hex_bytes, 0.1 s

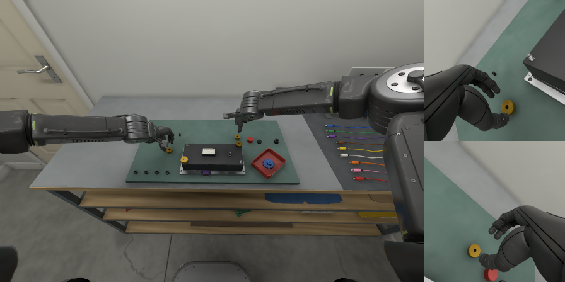R 112 466 486, 0 100 -1, 3 1 100, 34, tips 13 16 104, 20 63 105, 5 62 105, -8 34 55, -18 33 49. L -177 498 413, 0 100 0, -27 0 -96, 34, tips 12 -16 104, 19 -62 105, 5 -63 106, -8 -33 56, -18 -33 49. Base. Head 0 49. Camera 558, 0 75 66, 100 0 0

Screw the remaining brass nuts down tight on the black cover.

8048068547FF800747954800800800800800800800800800800800800800800800800800800800800800941800800800800800800800800800800800800800800800800800800800800
